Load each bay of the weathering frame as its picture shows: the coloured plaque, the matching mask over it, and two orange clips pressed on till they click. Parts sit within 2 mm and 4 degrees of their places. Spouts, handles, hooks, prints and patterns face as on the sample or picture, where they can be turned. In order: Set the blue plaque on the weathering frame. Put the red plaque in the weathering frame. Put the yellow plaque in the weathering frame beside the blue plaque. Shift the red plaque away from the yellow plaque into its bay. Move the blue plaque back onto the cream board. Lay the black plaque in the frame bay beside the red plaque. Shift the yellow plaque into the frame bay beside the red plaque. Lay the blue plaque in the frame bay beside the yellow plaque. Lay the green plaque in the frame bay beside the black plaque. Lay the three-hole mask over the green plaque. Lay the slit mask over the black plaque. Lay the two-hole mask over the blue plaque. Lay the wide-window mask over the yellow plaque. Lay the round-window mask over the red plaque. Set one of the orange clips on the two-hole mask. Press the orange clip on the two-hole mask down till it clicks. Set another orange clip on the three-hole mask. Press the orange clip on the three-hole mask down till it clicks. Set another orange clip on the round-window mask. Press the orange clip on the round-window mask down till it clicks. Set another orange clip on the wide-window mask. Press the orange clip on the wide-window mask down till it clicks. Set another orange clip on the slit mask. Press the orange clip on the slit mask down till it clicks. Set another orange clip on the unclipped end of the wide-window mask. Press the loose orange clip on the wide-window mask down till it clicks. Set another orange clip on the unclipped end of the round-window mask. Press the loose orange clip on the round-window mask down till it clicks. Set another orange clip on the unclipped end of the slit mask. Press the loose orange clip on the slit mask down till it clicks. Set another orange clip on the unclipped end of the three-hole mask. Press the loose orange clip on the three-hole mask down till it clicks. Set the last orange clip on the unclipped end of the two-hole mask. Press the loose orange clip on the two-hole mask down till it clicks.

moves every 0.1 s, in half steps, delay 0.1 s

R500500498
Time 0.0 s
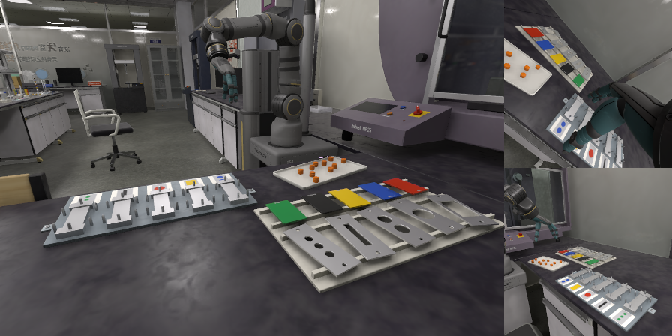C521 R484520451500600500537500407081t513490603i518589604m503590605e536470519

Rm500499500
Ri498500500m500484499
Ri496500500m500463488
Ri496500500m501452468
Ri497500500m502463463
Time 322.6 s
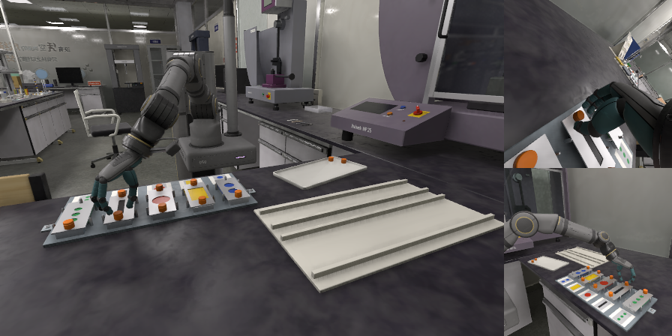C521 R432567373495600496425493434027t512520604i518559605m503559605e451499469

R610480581500496500500
R615490588500496500500
R618496589502496500500
R618498589502496500500
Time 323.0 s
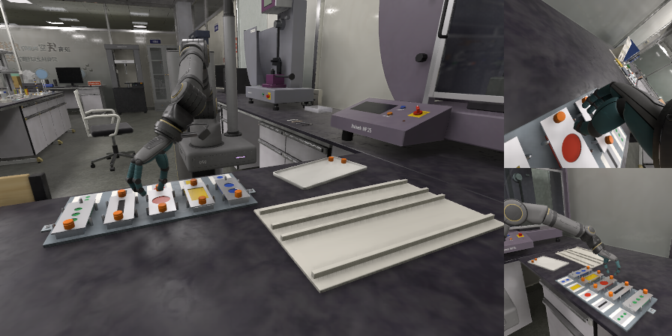C521 R447562384495600495426493433027t512520604i518559605m503559605e457488478

R618500589502496500500
R616500590500496500500e537470551
R616500588500496500500e536476549
R616500588500496500500
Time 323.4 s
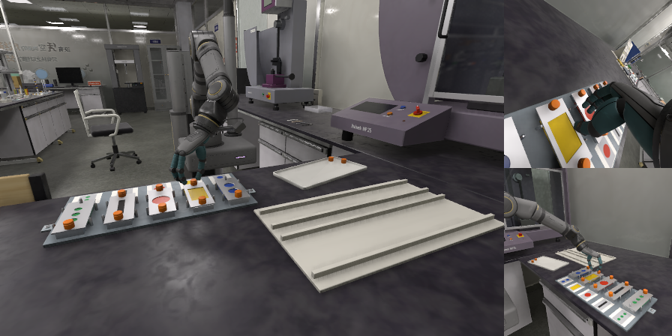C521 R466562398495600495428493431027t512520604i518559605m503559605e462482487

R617500587502496500500
R618500589502496500500
R618498589502496500500
R618500589502494500500
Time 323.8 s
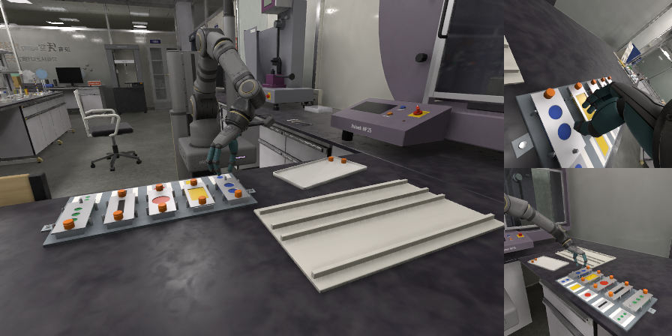C521 R485562412495600495430493429027t512520604i518559605m503559605e467480493

R617498587
R616500588500496500500
R616500588500496500500
R617500587500496500500
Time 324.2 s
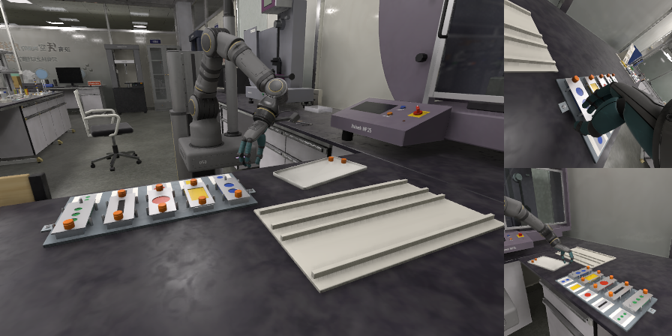C521 R503562426495600495431493428027t512520604i518559605m503559605e472479497

R617500587500496500500
R617500587502496500500
R616500590502496500500
R616500590502496500500
